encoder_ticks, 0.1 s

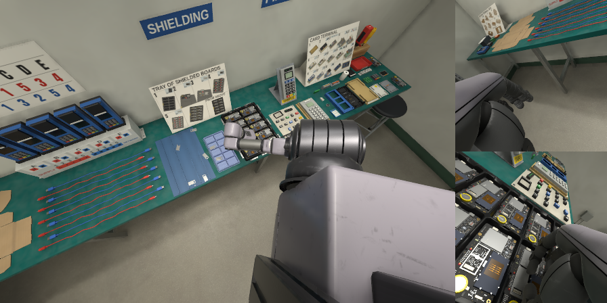R joints -17 28 83 8 -98 146, 178 -544 13, 0 0 -100, -84 -54 0, 4, tips 16 33 109, 22 60 110, 5 43 74, -11 40 66, -27 37 59. L joints -43 43 134 9 -52 37, 300 359 194, 0 0 -100, -100 0 0, 96, tips 15 12 123, 26 -105 124, 5 -106 125, -16 -106 122, -40 -102 103. Torso joints 613. Base. Head -76 66. Camera 175 -58 900, 10 -40 -91, -97 -24 0
1852,2367,2996,2144,938,3715,4,16,33,109,22,60,110,5,43,74,-11,40,66,-27,37,59,1561,2535,3578,2147,1453,2469,96,15,12,123,26,-105,124,5,-106,125,-16,-106,122,-40,-102,103,613,0,0,2048,1184,2797

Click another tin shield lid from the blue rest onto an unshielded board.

1835,2370,3027,2149,923,3724,4,16,32,109,22,61,110,5,44,74,-11,40,66,-27,37,60,1562,2532,3577,2148,1452,2466,96,15,12,123,26,-105,124,5,-106,125,-16,-106,122,-40,-102,103,614,0,0,2048,1184,2797
